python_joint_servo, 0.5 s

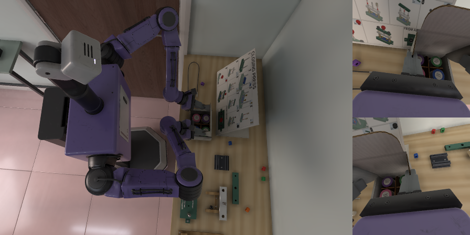R joints 95 11 52 117 -8 108 97, 471 -29 126, 84 -8 -54, -9 -100 1, 2. L joints 106 33 35 128 -17 75 105, 487 120 119, 81 -16 -57, -20 -98 -1, 2. Torso joints 815. Base. Camera 315 -288 1177, 2 32 -95, 100 -7 0
right.servo_j([1.651, 0.187, 0.911, 2.043, -0.145, 1.884, 1.685])
right.gripper.move(0.002)
left.servo_j([1.850, 0.573, 0.614, 2.237, -0.299, 1.314, 1.828])
left.gripper.move(0.002)
torso.move(0.815)
base.move(0.000, 0.000, 0.000)

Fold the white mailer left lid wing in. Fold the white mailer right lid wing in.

right.servo_j([1.571, -0.215, 0.663, 1.834, -0.366, 2.328, 1.848])
right.gripper.move(0.003)
left.servo_j([1.610, 0.302, 0.501, 2.106, -0.820, 1.974, 1.917])
left.gripper.move(0.003)
